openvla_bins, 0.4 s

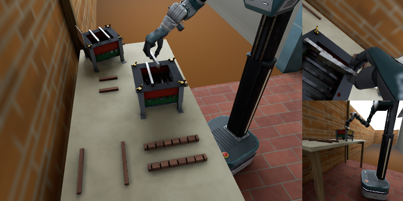R 13 -222 1057, -4 77 63, -96 14 -23, 7, tips 15 40 124, 23 62 125, 6 63 125, -10 42 56, -22 42 51. Base. Camera 1594, -4 -73 -68

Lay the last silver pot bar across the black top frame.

164 161 107 126 139 136 0 128 128 128 128 128 128 128 128 128 128 128 128 128 128 128 128 128 128
